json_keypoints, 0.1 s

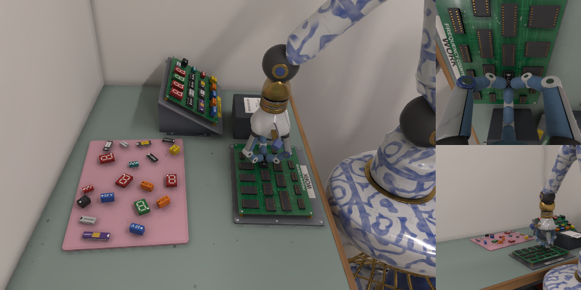R 382 -41 34, 0 0 -100, 88 -48 0, 9, tips 0 -12 132, 11 6 132, -11 7 132. Base. Camera 524 604 594, -3 -78 -63, -100 0 6
{"arm": {"points": [382.5, -41.7, 154.2, 369.4, -34.5, 34.3, 394.9, -48.3, 34.2], "thumb": [0.0, -11.9, 132.5], "index": [10.9, 6.5, 132.4], "middle": [-11.0, 6.6, 132.5]}, "base": [0.0, 0.0, 0.000]}

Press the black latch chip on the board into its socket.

{"arm": {"points": [382.5, -41.6, 153.0, 371.4, -35.5, 33.1, 392.9, -47.2, 33.0], "thumb": [0.0, -10.9, 131.4], "index": [8.0, 4.5, 130.4], "middle": [-8.0, 4.6, 130.4]}, "base": [0.1, 0.0, 0.000]}
